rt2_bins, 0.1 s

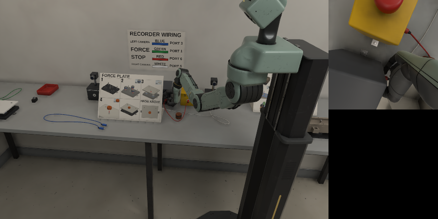R 366 -706 858, 78 -31 -55, -48 27 -83, 7, tips 19 37 127, 25 73 131, 8 54 77, -13 51 68. Base. Camera 414 885 1720, -2 -86 -51, -100 2 0

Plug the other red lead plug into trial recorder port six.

0 125 131 130 128 128 128 223 129 129 128 128 128 128 128 128 129 128 128 129 128 128 128
